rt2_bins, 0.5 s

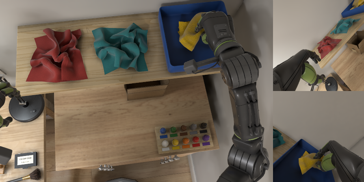R 619 -419 445, 49 -5 -87, 87 -7 49, 1, tips 6 33 124, 23 45 124, 8 53 127, -10 43 56, -22 42 51. L 501 133 442, 21 -3 -98, -92 34 -21, 48, tips 15 -15 124, 24 -78 125, 6 -78 125, -9 -41 66, -21 -39 60. Base. Camera 277 -144 1044, 31 -8 -95, -22 -98 1

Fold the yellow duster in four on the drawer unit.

0 113 129 120 129 157 128 255 128 128 128 128 128 128 128 128 128 128 128 128 128 128 128 128 128 128 128 128 128 127 128 128 128 128 128 128 128 128 128 128 128 128 128 128 128 128 128 128
